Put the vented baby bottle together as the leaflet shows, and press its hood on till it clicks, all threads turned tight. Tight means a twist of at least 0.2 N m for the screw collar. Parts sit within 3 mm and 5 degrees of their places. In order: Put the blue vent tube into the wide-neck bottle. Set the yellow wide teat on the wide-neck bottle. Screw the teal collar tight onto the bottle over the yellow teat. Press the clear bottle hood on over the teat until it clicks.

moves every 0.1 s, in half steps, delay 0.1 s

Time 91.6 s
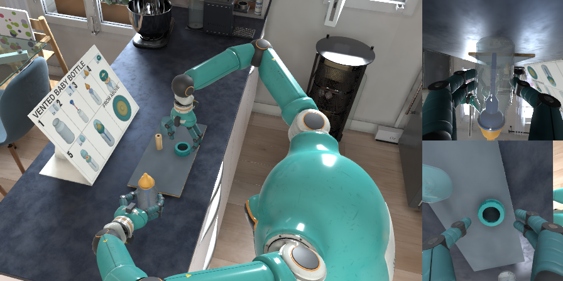C544 R484735493500600500587500451076t500453645i512546646m488545647e546669534 L461733430530534589405500532055t500539645i512466646m488467647e477674323

R497540503
R498528500
R500516500
hold
hold
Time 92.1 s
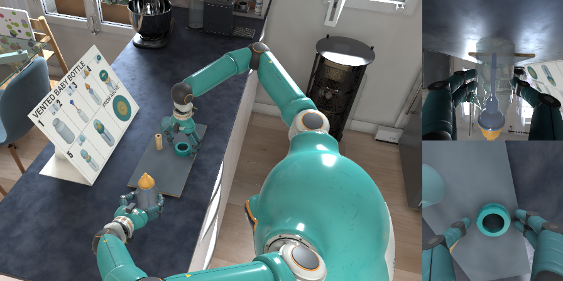C544 R483744494500600500587500451076t500453645i512546646m488545647e545673535 L461733430530534589405500532055t500539645i512466646m488467647e477674323

hold
Rt500509500i500491500m500492500
Rt500512500i500488500m500488500
Rt500512500i500488500m500488500
Rt500512500i500488500m500488500
Rt500504500i500497500m500497500
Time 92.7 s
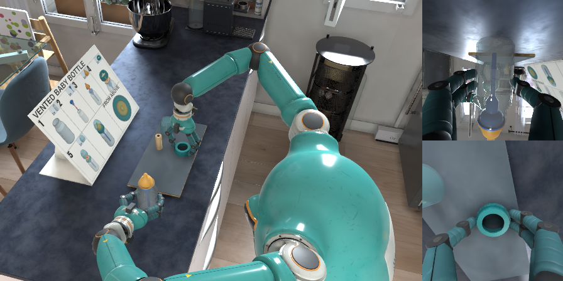C544 R483744494500600500587500451056t500463645i512536646m488536647e545673535 L461733430530534589405500532055t500539645i512466646m488467647e477674322

Rt500510498i500493499m500493498
Rt500517496i500489498m500488497
Rt500518495i500488497m500487497
R500488498t500519495i500485497m500484497
R499468496500496500500
R494448485500486500500t500518496e494476491
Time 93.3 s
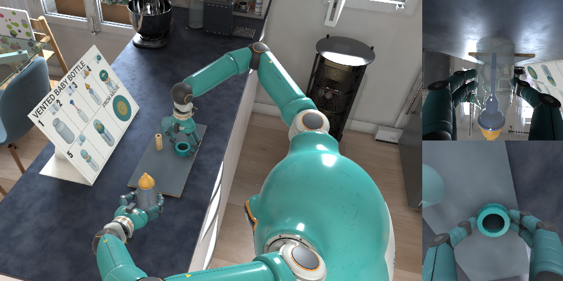C544 R483743494500600500587500451053t500465645i512535646m488535647e545673535 L461733430530534589405500532055t500539645i512466646m488467647e477674323

R487434464500472500500e483470480
R483430447500460500500e468470471
R480434437500454500500
R477438433502454500500
R474440428502454500500
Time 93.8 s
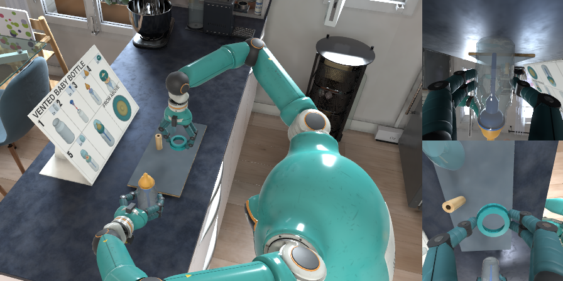C544 R479726483500600500598500478052t500465645i512535646m488535647e539666529 L461733430530534589405500532055t500539645i512466646m488467647e477674323

R475444424500454500500
R475446422500452500500e454476445
R473450422500452500500e454474439
R472452420500454500500
R472454418500454500500
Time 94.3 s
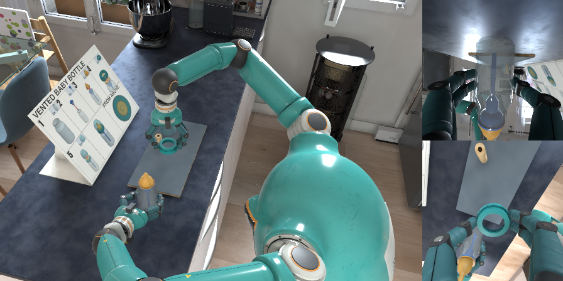C544 R472711463500600500597500523052t500465645i512535646m488535647e526660514 L461733430530534589405500532055t500539645i512466646m488467647e477674322

R472460418500454500500
R471466416500454502500e463486425
R473472416500454502500e466486420
R475486424500460500500e472496429
R480508443500472500500e474518451
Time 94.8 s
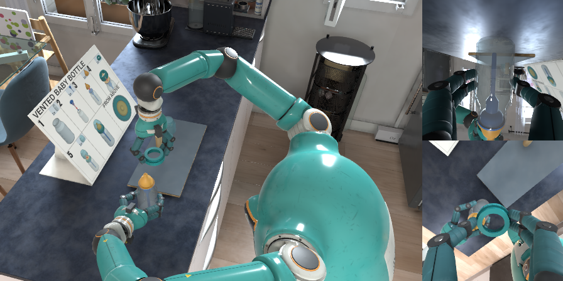C544 R464700440500600500578500563052t500465645i512535646m488535647e514656494 L461733430530534589405500532055t500539645i512466646m488467647e477674322

R485522456500480502500e463556466 Le500502500
R488524470499486502500e461578477
R492536485
R497534497500498500500
R500516500
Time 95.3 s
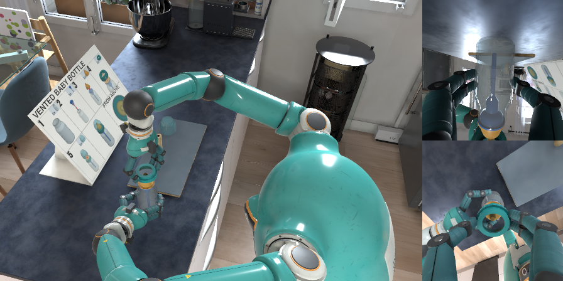C544 R460706429500600500566500575052t500465645i512535646m488535647e505669485 L461733430530534589405500532055t500539645i512466646m488467647e477674322

hold
hold
hold
hold
R499516502
R497530503
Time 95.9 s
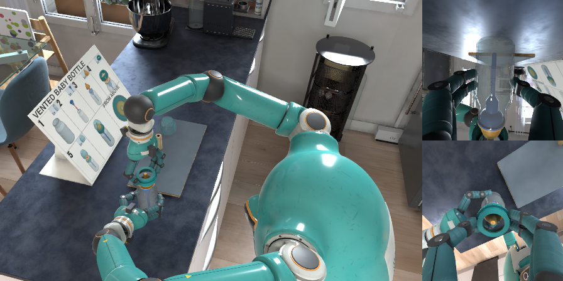C544 R460708429500600500565500576052t500465645i512535646m488535647e505670485 L461733430530534589405500532055t500539645i512466646m488467647e477674322

R497530503
R498522500
R500520500
R500516500
R500508500
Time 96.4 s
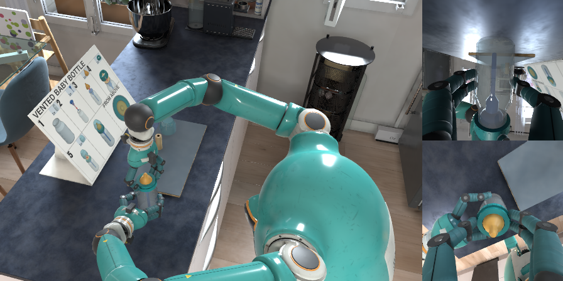C544 R460715429500600500565500576052t500465645i512535646m488535647e504674487 L461733430530534589405500532055t500539645i512466646m488467647e477674322

R500502500
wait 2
R500502500500548500500t500520495i500484497m500483497
R500502500498598500500e503492503
R500502500498614500500i500483497
R500502502498614500500
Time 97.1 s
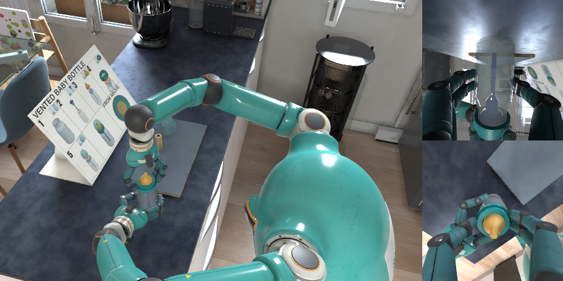C544 R459716429500600500588500548052t500465645i512535646m488535646e504673487 L461733430530534589405500532055t500539645i512466646m488467647e477674322

R500502502498616500500e503490503
R500502500500616500500
R502502500500614500500
R500502500498614500500e505488505
R500504500498616500500
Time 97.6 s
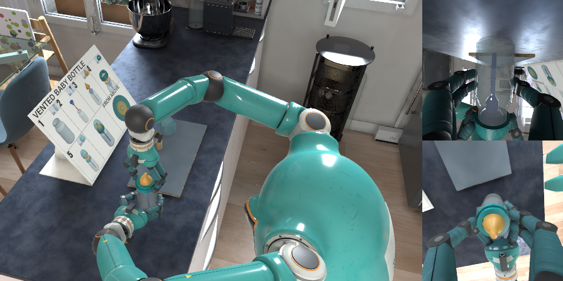C544 R460716430500600501583500444052t500465645i512534646m488535647e505671487 L461733430530534589405500532055t500539645i512466646m488467647e477674322

R502502500498616500500
R500502498498616500500e504488501
R500504500498614500500
R500504500498614500500
R500502498498616499500e503486497
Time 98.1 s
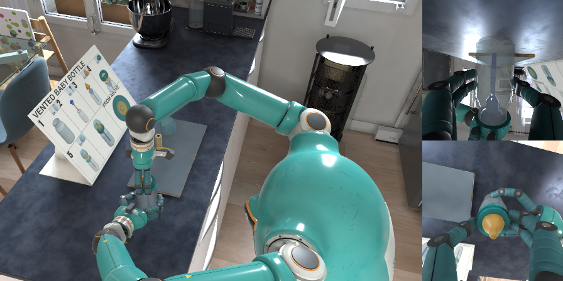C544 R460716430500600500489500401052t500465645i512534646m488535647e506668488 L461733430530534589405500532055t500539645i512466646m488467647e477674322

R500502498498614499500
R500504498500616500500e505482497
R500502500500614500500
R498502499498616500500
R498502499498616500500e508482500
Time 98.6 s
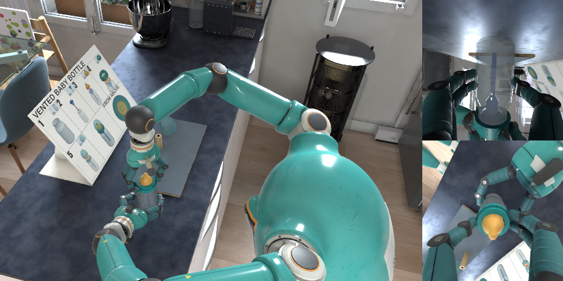C544 R460716429500600500407500464052t500465645i512534646m488535647e508664487 L461733430530534589405500532055t500539645i512466646m488467647e477675322

R498504500500616500500
R498504500500614500500
R500504500498614500500e505484497
R500504500498616500500
R498504500500614500500e511478495
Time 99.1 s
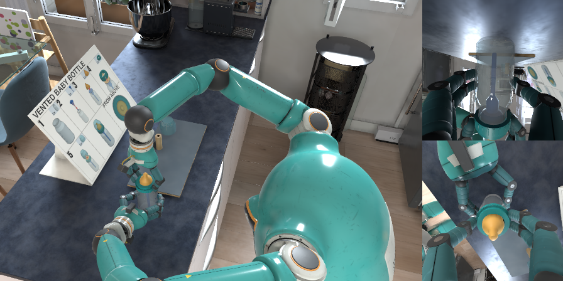C544 R460716429500600500426500567052t500465645i512534646m488535647e509659486 L461733430530534589405500532055t500539645i512466646m488467647e477674323

R498504500500616500500
R500502500500616500500
R500502500500616500500e510478491
R500504500500610500500e513470485
R501504498500582498500e529442466
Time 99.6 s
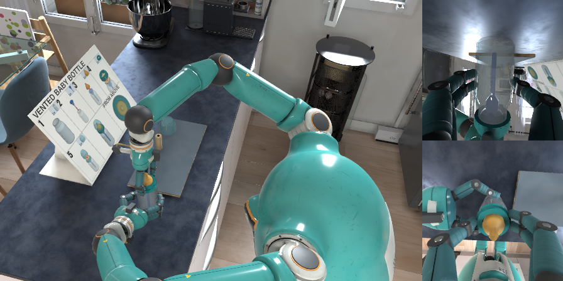C544 R459716429500600500525500597052t500465645i512534646m488535647e511653483 L461733430530534589405500532055t500539645i512466646m488467647e477674322

R502504500498554499500e541418439
R502504500500542500500e544424427
R502504500500540500500e539442424
R500504500500538500500e533458426
R500504500500534500500e529470433
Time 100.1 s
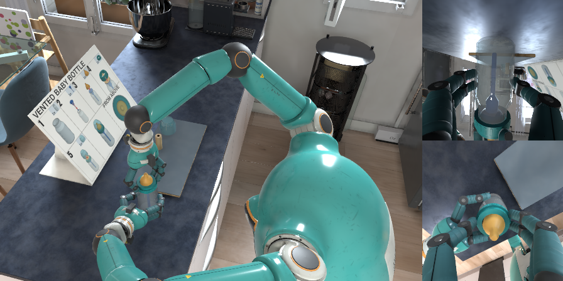C544 R460716429500600500573500568052t500465645i512534646m488535647e521636468 L461733430530534589405500532055t500539645i512466646m488467647e477675322

R500504500500520500500
R500504500500506500500e504496484
hold
hold
R502502500t500516497i500488498m500487498
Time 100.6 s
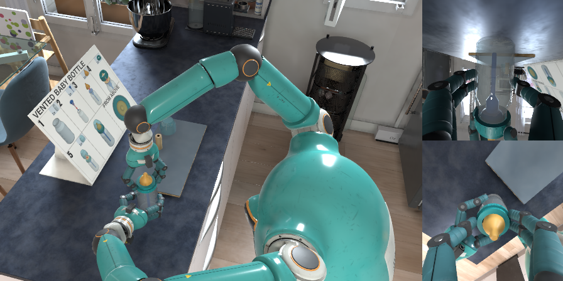C544 R459716430500600500584500555052t500465645i512534646m488535647e524632459 L461733430530534589405500532055t500539645i512466646m488467647e477674322

Rt500505499i500496499m500496499
R502502500500494500500t500499500i500501500m500501500
R501504498500484500500t500498500i500502500m500502500e494506516
R501504498500446498500t500497500i500503500m500503500e476524555
R501504498500406498500t500496500i500504500m500504500e462546590
R498500500500388502500t500496500i500504500m500504500e463552583
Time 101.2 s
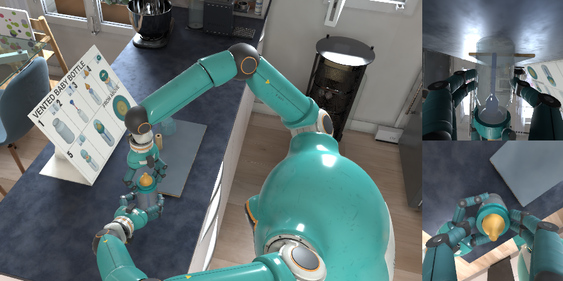C544 R460717429501600500571499570058t500462645i512536646m488537646e522634464 L461733430530534589405500532055t500539645i512466646m488467647e477675322

R499498502500386502500
R500498500500386500500m500501500
R501500498500386500500e487524522
R502500500500386500500
R500500500500384500500e490522517
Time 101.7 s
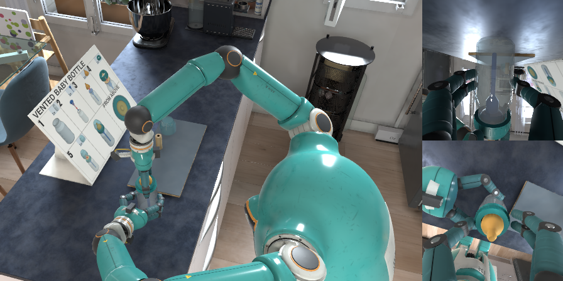C544 R460717429500600500473500596065t500458645i512540646m488540646e515645478 L461733430530534589405500532055t500539645i512466646m488467647e477674322

R500502500502384500500
R502500500502384501500
R502500500500386500500e493518514
R500500500500386500500
R500500500500386500500
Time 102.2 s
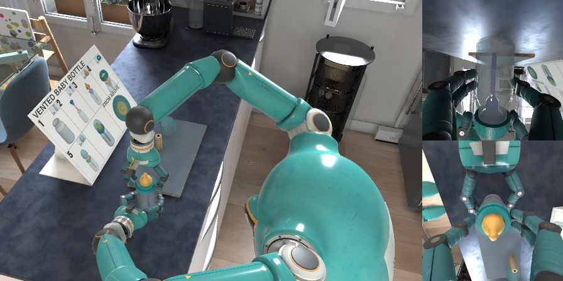C544 R460717429500600500402500520065t500458645i512540646m488540646e512651483 L461733430530534589405500532055t500539645i512466646m488467647e477674322

R500502502502386500500e490524511
R500500502502384500500
R500500500502386500500e493518506
R500500500500386500500
R500500500500384500500e493516504
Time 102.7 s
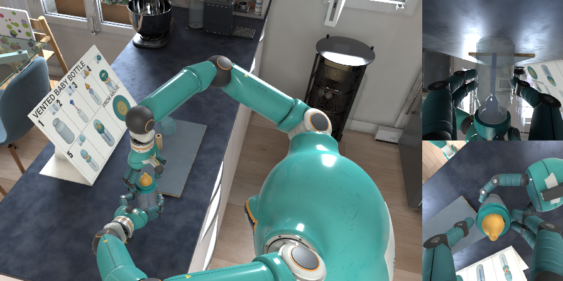C544 R460717429500600500437500423065t500458645i512540646m488540646e510657486 L461733430530534589405500532055t500539645i512466646m488467647e477674322

R498502500502386500500
R498500500502384500500
R500500500500386500500e497508503
R500500500500386500500
R500498500500384502500e496508501
